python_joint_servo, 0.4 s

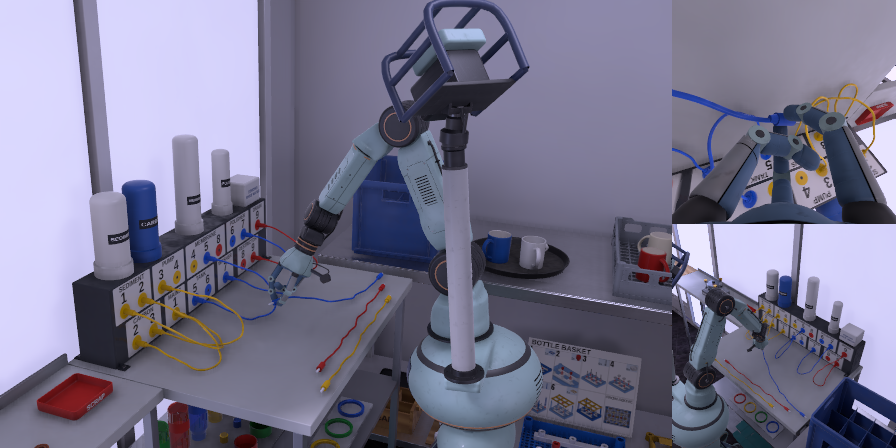R joints 4 12 129 60 24 -117, 437 59 101, 34 32 -88, 43 78 45, 19, tips 0 28 102, 12 1 145, -12 2 145. Torso joints 286. Base. Camera -283 1545 889, 33 -88 -33, -93 -36 2
arm.servo_j([0.061, 0.205, 2.244, 1.048, 0.415, -2.037])
arm.gripper.move(0.019)
arm.move_thumb(0.000, 0.028, 0.102)
arm.move_index(0.012, 0.001, 0.145)
arm.move_middle(-0.012, 0.002, 0.145)
torso.move(0.286)
base.move(0.000, 0.000, 0.000)

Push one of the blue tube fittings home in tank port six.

arm.servo_j([-0.020, 0.271, 1.989, 0.263, 0.326, -0.916])
arm.gripper.move(0.005)
arm.move_index(-0.007, -0.002, 0.135)
arm.move_middle(0.006, -0.001, 0.136)
